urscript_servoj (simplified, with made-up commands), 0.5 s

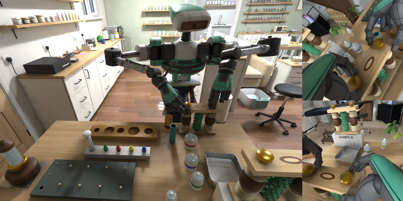R joints 103 61 -99 116 70 -32 84, 534 -62 151, 1 70 -71, 100 -1 1, 52, tips 15 13 125, 24 80 125, 7 80 126, -10 43 56, -22 42 51. L joints 115 43 -98 106 81 -61 39, 535 63 172, -1 1 -100, -88 47 1, 38, tips 15 -20 124, 24 -73 125, 6 -73 125, -10 -41 64, -22 -39 57. Torso joints 236. Base. Camera 1111 -194 530, -86 -4 -51, -3 100 -2
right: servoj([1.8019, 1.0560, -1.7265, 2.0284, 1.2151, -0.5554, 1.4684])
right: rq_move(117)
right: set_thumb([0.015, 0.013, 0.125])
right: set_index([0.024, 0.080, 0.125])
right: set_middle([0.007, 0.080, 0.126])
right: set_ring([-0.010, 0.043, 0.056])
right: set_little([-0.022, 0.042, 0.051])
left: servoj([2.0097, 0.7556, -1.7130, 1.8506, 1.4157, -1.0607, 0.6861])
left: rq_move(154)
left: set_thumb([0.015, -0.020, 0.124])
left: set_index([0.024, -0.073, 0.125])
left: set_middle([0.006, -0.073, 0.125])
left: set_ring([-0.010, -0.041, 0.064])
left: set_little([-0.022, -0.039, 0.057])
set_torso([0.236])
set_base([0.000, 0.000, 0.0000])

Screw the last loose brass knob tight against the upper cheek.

right: servoj([1.8043, 1.0574, -1.7253, 2.0300, 1.2188, -0.5559, 1.4641])
right: rq_move(155)
right: set_thumb([0.016, 0.043, 0.118])
right: set_index([0.023, 0.065, 0.123])
right: set_middle([0.006, 0.065, 0.122])
right: set_little([-0.021, 0.041, 0.052])
left: servoj([2.0896, 0.4451, -1.7855, 1.7356, 1.2832, -1.6334, 1.8237])
left: rq_move(153)
left: set_index([0.023, -0.073, 0.125])
left: set_ring([-0.010, -0.040, 0.065])
left: set_little([-0.021, -0.039, 0.059])
set_torso([0.235])
set_base([0.000, 0.000, -0.0001])
